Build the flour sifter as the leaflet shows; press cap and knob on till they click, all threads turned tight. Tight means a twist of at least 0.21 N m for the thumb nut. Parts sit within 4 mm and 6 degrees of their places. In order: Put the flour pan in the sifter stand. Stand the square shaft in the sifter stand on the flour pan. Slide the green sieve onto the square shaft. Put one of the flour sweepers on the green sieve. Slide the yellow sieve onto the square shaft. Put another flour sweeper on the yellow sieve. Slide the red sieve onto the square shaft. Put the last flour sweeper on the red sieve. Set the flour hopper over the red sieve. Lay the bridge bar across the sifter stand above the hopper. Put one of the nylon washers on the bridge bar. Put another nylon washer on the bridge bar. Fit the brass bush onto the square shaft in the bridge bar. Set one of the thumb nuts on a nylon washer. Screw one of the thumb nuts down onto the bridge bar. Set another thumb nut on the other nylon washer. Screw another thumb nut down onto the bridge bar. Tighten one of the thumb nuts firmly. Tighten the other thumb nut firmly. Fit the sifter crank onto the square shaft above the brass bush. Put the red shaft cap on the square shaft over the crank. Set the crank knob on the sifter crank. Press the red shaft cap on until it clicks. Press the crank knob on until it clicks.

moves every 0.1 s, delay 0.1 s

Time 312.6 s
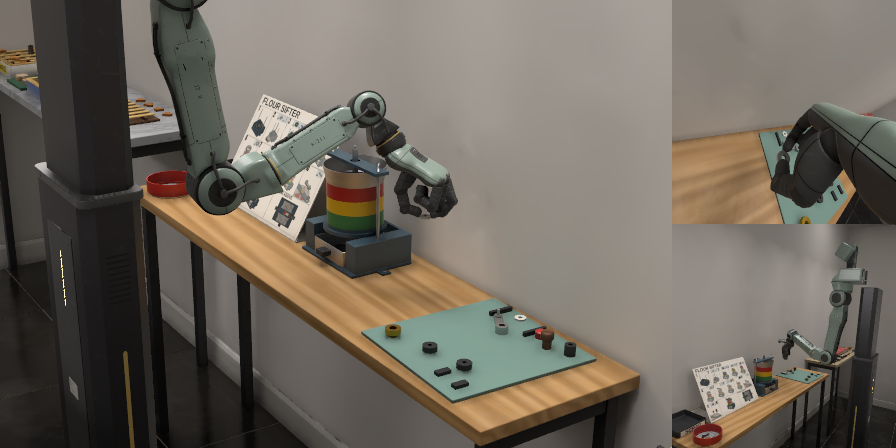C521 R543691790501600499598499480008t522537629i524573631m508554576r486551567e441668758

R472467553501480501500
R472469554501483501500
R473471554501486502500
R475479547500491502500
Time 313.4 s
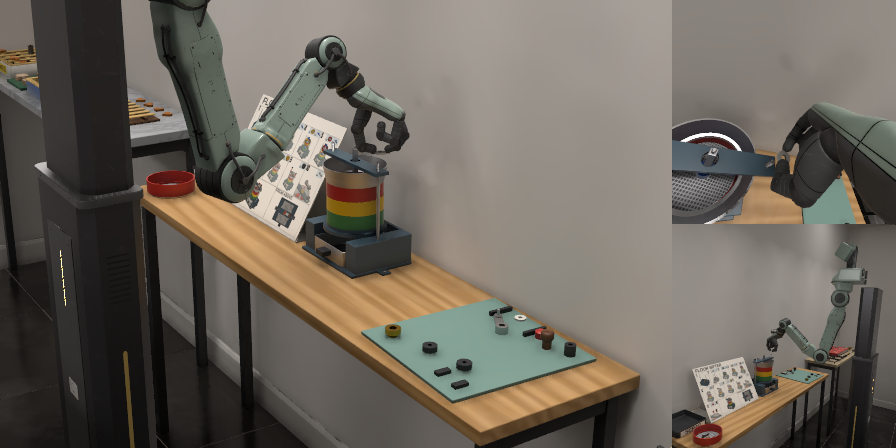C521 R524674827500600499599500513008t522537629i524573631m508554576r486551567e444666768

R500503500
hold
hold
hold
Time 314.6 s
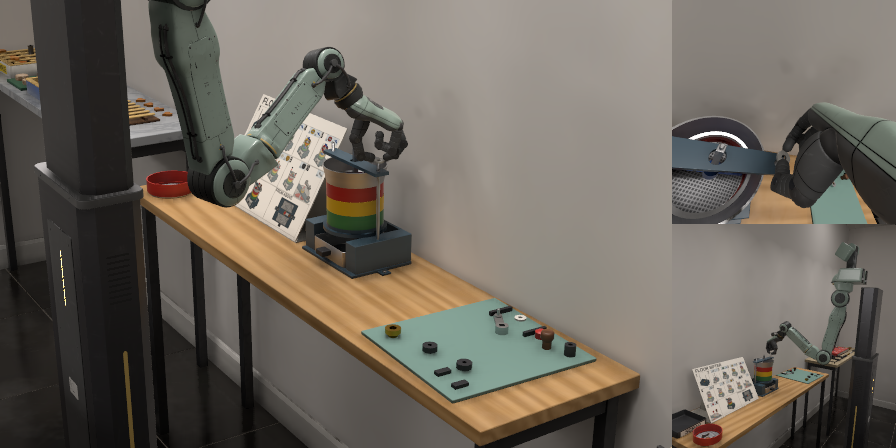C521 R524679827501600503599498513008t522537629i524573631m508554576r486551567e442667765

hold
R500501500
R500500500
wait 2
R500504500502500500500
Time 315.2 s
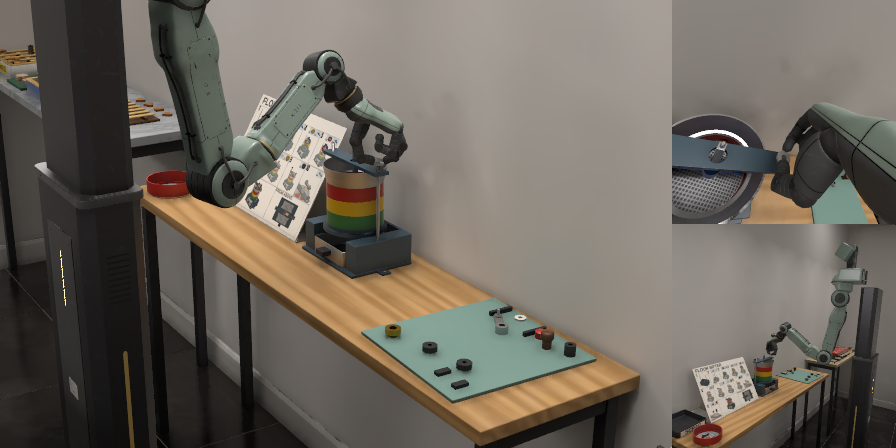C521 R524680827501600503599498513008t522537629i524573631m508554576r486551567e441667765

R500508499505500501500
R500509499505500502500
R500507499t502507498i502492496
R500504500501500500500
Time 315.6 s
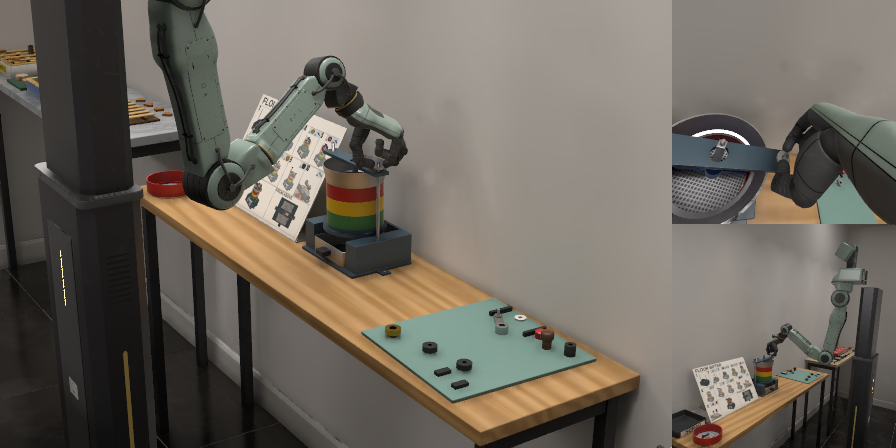C521 R524683827499600509599499513008t522537629i524573631m508554576r486551567e439668762

hold
hold
hold
Rt500504499i500496498
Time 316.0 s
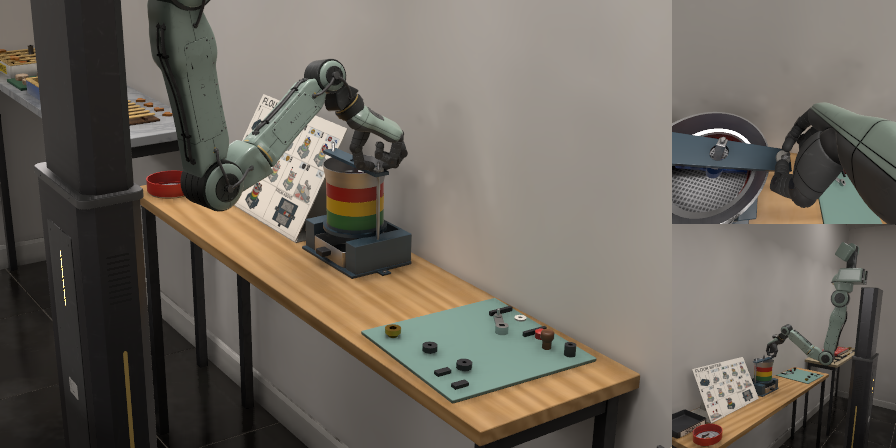C521 R524683827500600509599499513008t523537629i525572631m508554576r486551567e439668762

Rt499500500i500499500
Rt500499500i500501500
hold
Rt500498500i500502500
Rt500497500i499505500m500499503r500499503
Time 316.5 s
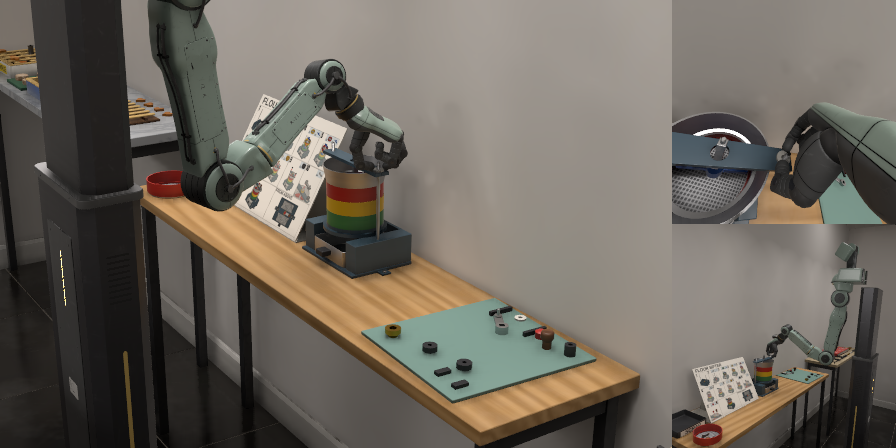C521 R524683827500600509599499513009t523536629i525573631m508554576r486551567e439668762

Rt500494500i499508499m500499507r500499506
Rt500494500i499508499r500499506
Rt500497500i499505500m500500507r500499507
Rm500500507r500499506
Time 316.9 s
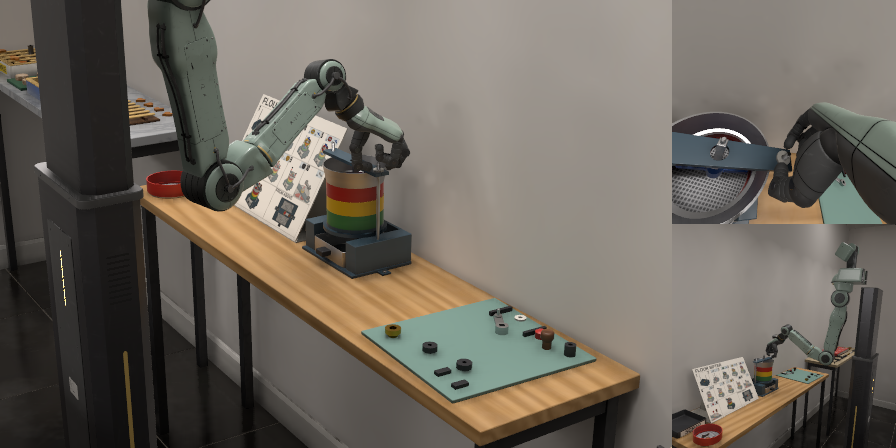C521 R524683827500600509599499513019t522530629i524581630m508553582r486550573e439668762

R500495500m500499506r500499505
R500486500r500499503
R502480496m500500502
R507480490
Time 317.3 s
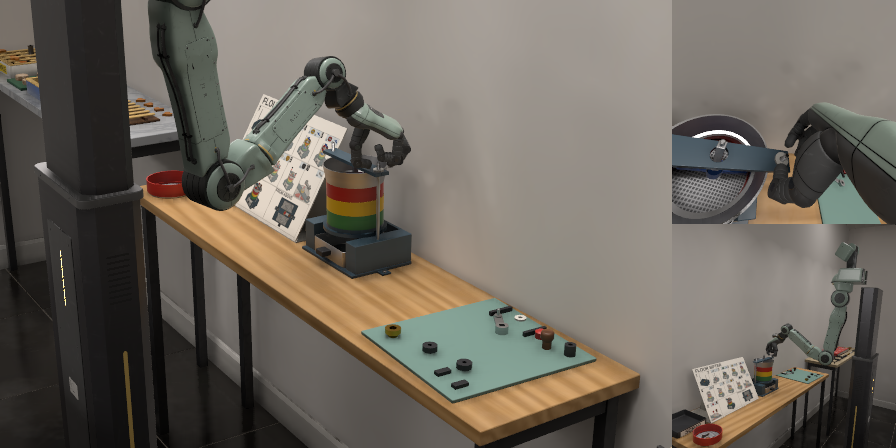C521 R524679827500600509599499513018t522530629i523582631m508552589r487549579e441667764

R510487485
R511499482
R510509484
R506515491
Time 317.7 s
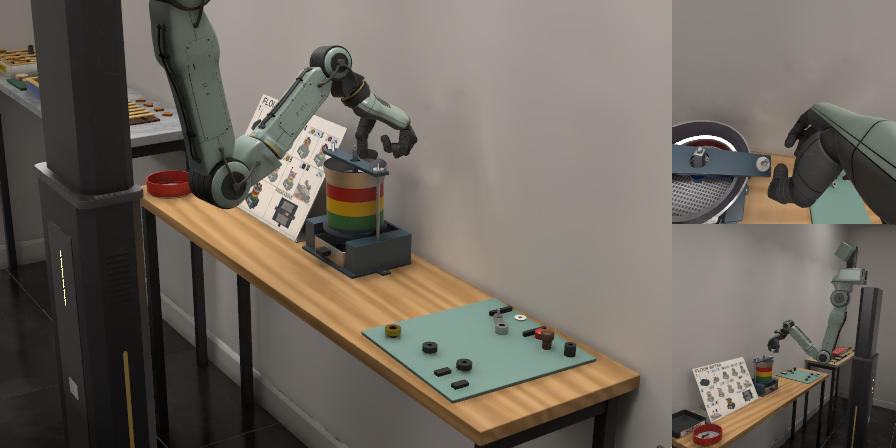C521 R528676820500600509599499514019t522530629i523582631m508553590r487548579e442667762

R502514496
hold
hold
hold
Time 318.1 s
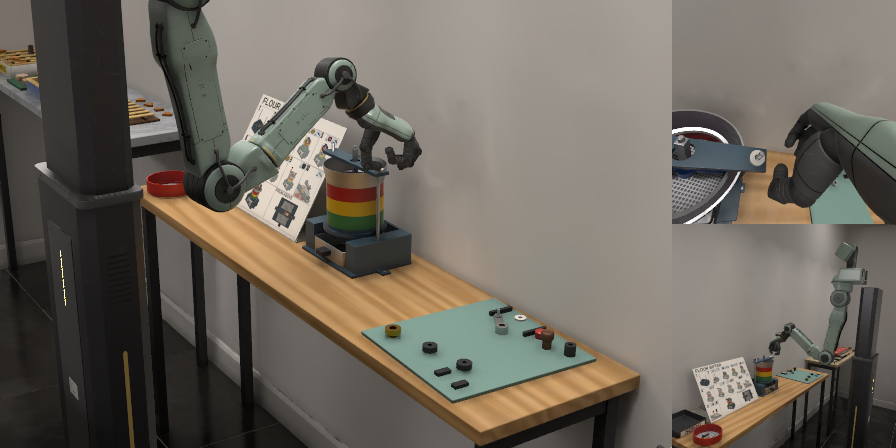C521 R529680819500600509599499513019t522530629i523582631m508553590r487548579e440668761

hold
Rt504502501i499504502m500500501
R500500500t530518503i499521510m499499518r500499508
Rt552540494i501552508m497535554r498510539
Rt553560477i507573490m497598551r494559563
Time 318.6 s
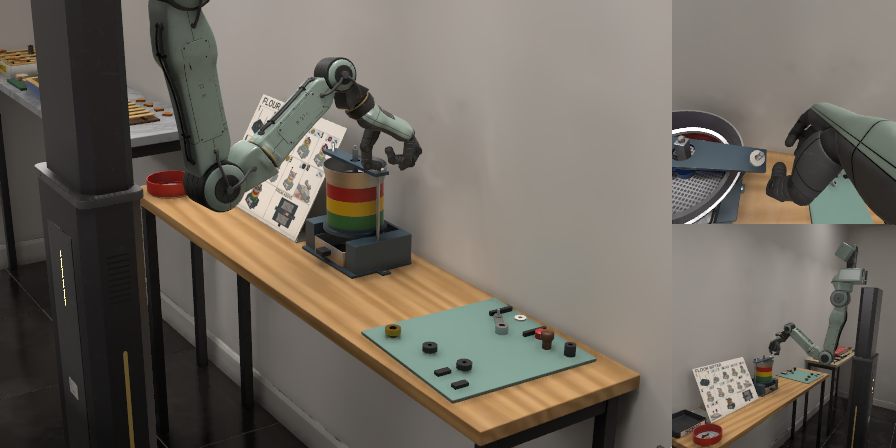C521 R529680819500600509599499513016t541539633i522596638m507551601r487547585e440668761

Rt531568462i510558481m499621515r491611538
Rt497558462i510531483m501590482r493609499
Rt487534477i506512490m501538479r498564477
Rt494511490i502501500m500508494r500520485
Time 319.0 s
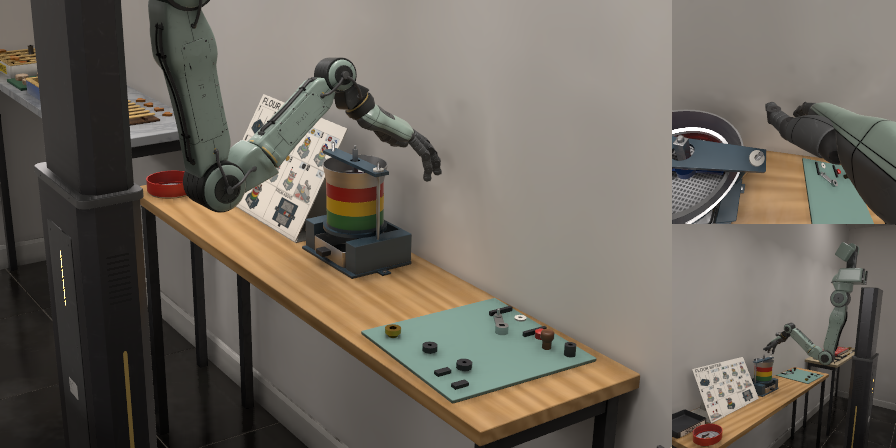C521 R529680819500600509599499514034t579616593i532665623m506673631r478659630e440668761

Rt498492506i493475520m499476515r501493505
Rt492474516i489436533m499419519r503445521
Rt478458516i491406525m501385480r506395498
Rt463448503i497418507m503408447r508398453
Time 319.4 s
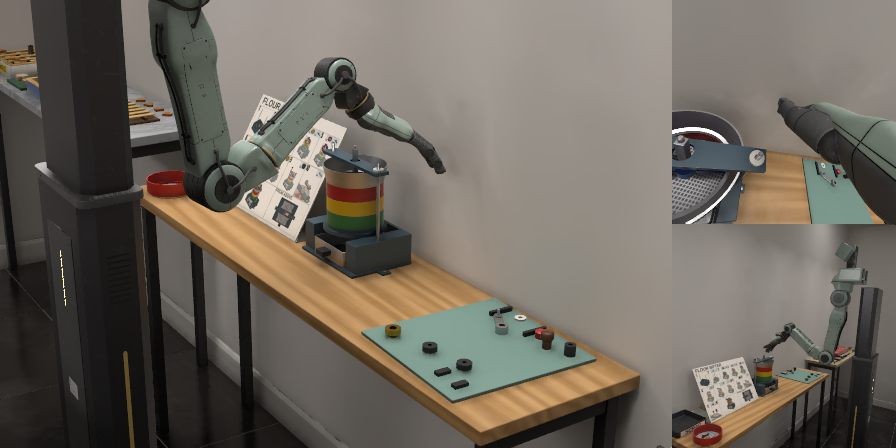C521 R529680819500600509599499513000t568605602i524625649m505621650r480632641e440668761

Rt466459493i501453497m502458446r506440442
Rt476473492i501483496
Rt491490495m501499491
Rt494497496r500500493
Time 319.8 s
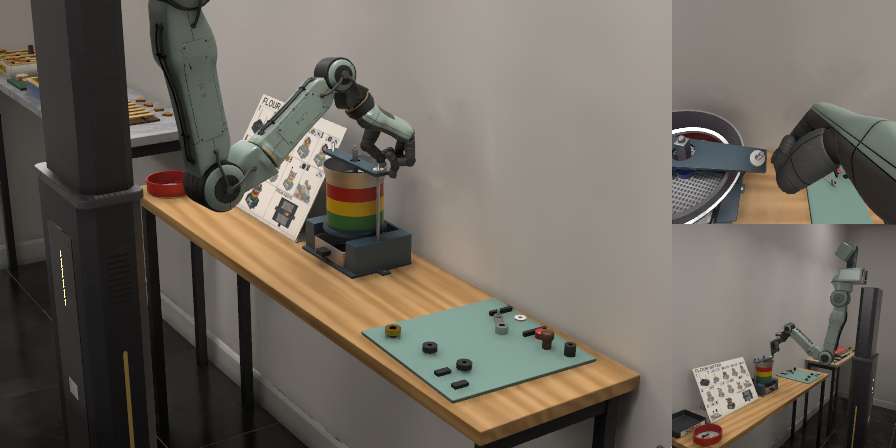C521 R529680819500600509599499513000t531554601i523562650m508553592r486548586e440668761

R504503494500501500500t497500497i500497499
R509507482500503500500
R515512468500507500500t499501498
R521516456500512500500t500501498
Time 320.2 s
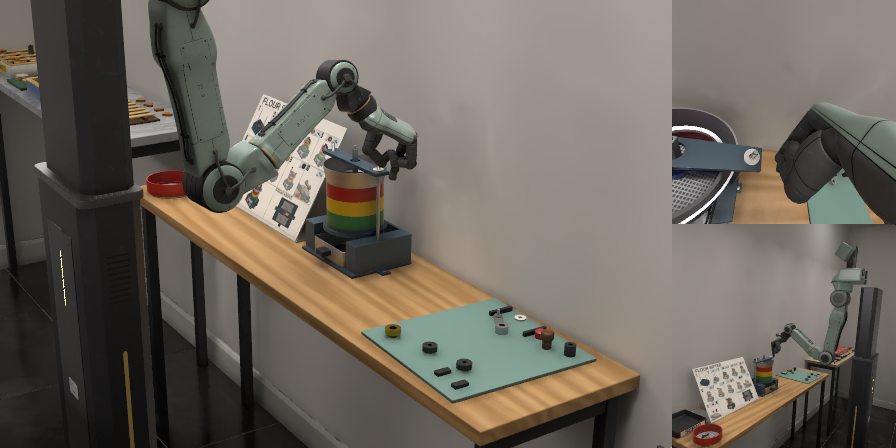C521 R532682813500600509599499510000t528552598i523558649m508553589r486548580e439668759

R524519450500514500500
R524519451500513500500
R520516459499510499500
R515512469499506499500
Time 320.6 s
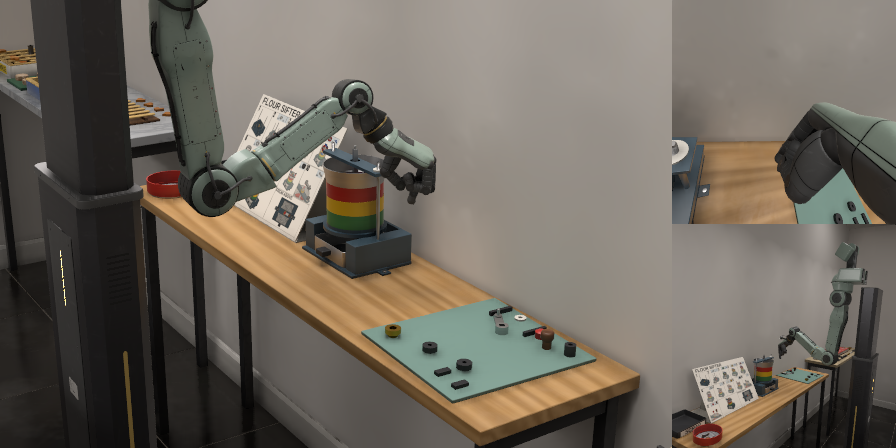C521 R542690793501600510600500491000t528553597i523557649m508553589r486548580e437668756

R509507481
R503503492
hold
hold
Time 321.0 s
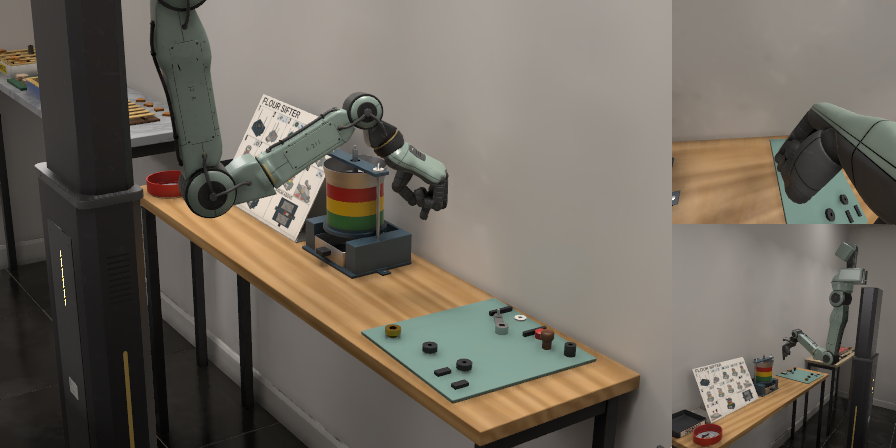C521 R545693785502600509599499488000t528553596i523557649m508553589r486548580e437668755

hold
hold
R500500500500501500500 B501500500
B509500500
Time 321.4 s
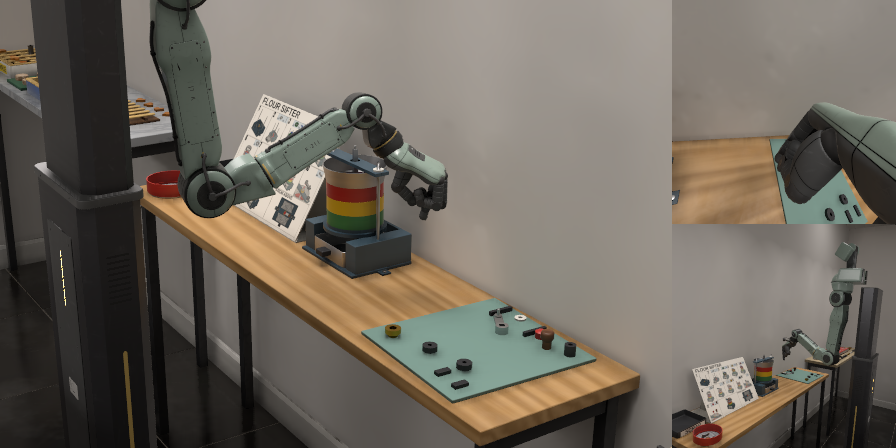C521 R545693786502600509599499488000t528553596i523557649m508553589r486548580e437668755

B521500500
B530500500
B529500499
R503501501 B519500499
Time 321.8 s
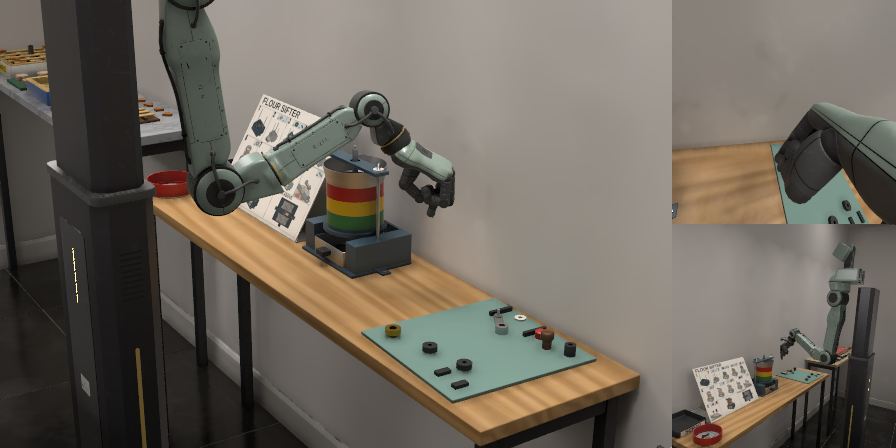C521 R553693791502600509599499487000t528553596i523557649m508553589r486548580e446668761

hold
hold
hold
hold
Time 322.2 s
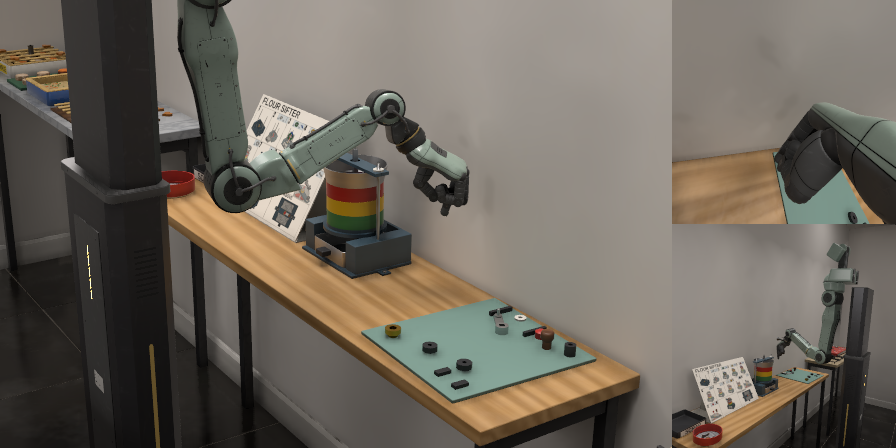C521 R555692792502600509599499487000t528553596i523557649m508553589r486548580e448668762

hold
hold
hold
hold
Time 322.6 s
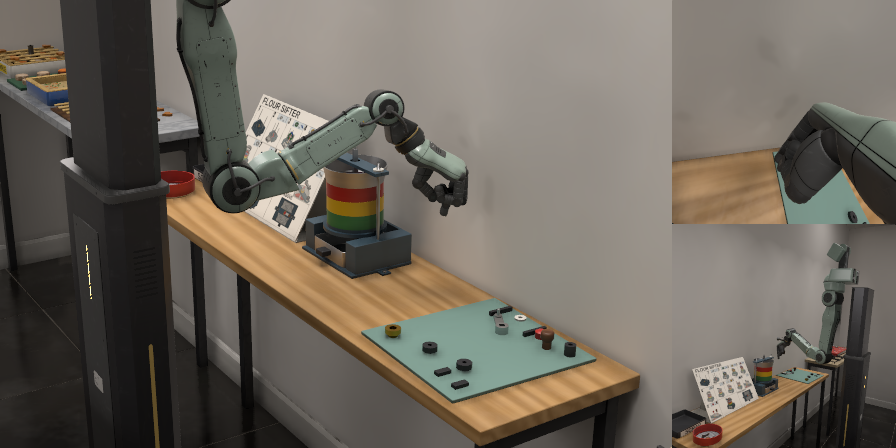C521 R556693792502600509599499487000t528553596i523557649m508553589r486548580e448668762

hold
hold
R509508493500499499500
R517516484500497497500
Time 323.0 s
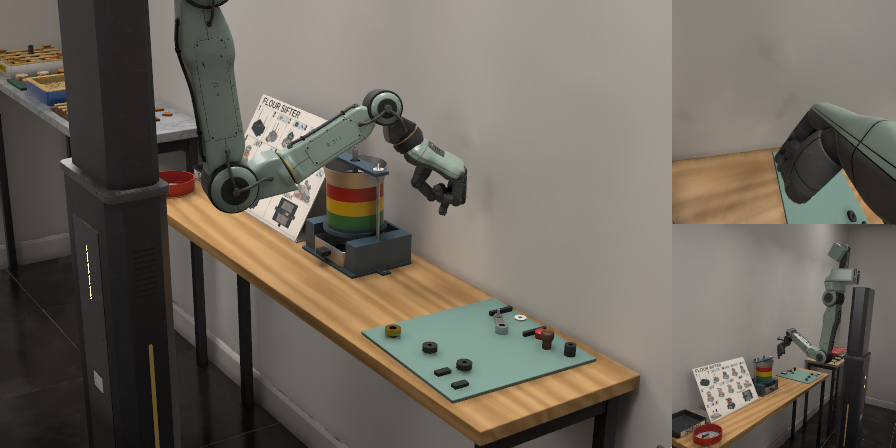C521 R556693792502600509599499487000t528553596i523557649m508553589r486548580e448668762

R524524475500493495500
R529530469500490492500
R532533468500488489500
R532532468501487488500
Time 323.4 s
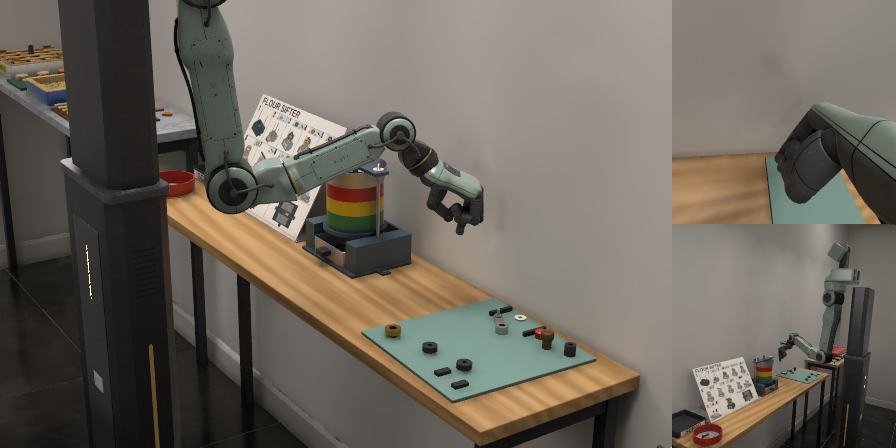C521 R567705781509599510600491499000t528553596i523557649m508553589r486548580e449668760

R529529470501488489500
R526527472501489490500
R525525474502490491500
R525525473502492492500
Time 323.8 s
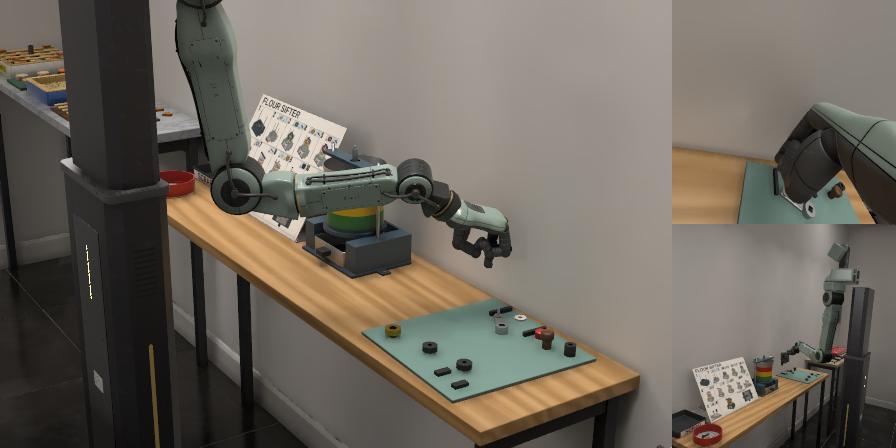C521 R580717768521597515596476517000t528553596i523557649m508553589r486548580e456667757

R526526473501493493500
R524523476501495495500
R519517480500497497500
R512511488
